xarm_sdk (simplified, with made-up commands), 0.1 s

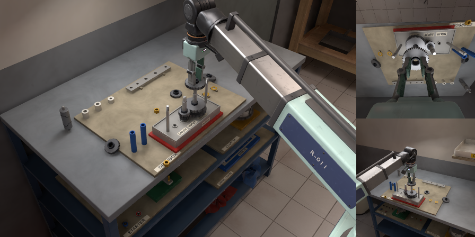R 702 -175 192, 0 0 -100, -2 100 0, 22. Base. Camera 125 540 826, 50 -55 -66, -73 -68 1
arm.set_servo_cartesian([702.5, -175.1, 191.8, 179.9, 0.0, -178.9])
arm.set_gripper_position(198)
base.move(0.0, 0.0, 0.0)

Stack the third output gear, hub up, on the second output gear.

arm.set_servo_cartesian([701.1, -173.9, 185.9, 179.8, 0.0, -178.9])
arm.set_gripper_position(110)
base.move(-0.2, 0.0, 0.0)
